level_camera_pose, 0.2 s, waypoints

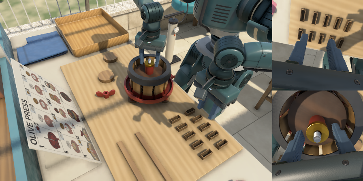R 49 497 651, 0 100 0, -95 0 30, 52. L 209 470 374, 1 100 0, -50 1 86, 36. Base. Camera 694, -1 71 70, 100 1 0
R512624413500600500405500530052 L552618344501600500450501586036 B500500500

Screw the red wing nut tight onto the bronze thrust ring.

R512622413500600500405500530052 L552618343 B499500500
